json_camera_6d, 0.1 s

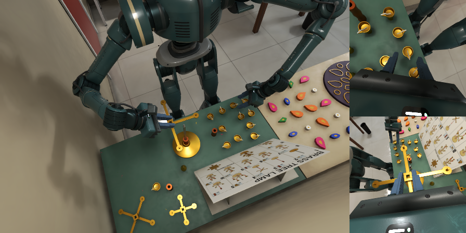R -18 19 688, 75 7 66, 31 83 -45, 22. L 332 -74 954, -45 30 84, 20 -88 43, 50. Base. Camera 913, -9 -44 -89
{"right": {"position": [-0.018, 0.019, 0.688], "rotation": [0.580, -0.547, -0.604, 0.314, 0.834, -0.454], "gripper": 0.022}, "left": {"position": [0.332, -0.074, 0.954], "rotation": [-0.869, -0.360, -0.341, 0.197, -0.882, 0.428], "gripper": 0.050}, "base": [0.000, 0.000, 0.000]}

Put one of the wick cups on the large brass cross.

{"right": {"position": [-0.010, 0.013, 0.697], "rotation": [0.570, -0.572, -0.590, 0.355, 0.819, -0.451], "gripper": 0.000}, "left": {"position": [0.331, -0.073, 0.958], "rotation": [-0.869, -0.359, -0.341, 0.197, -0.882, 0.427], "gripper": 0.050}, "base": [0.000, 0.000, 0.000]}
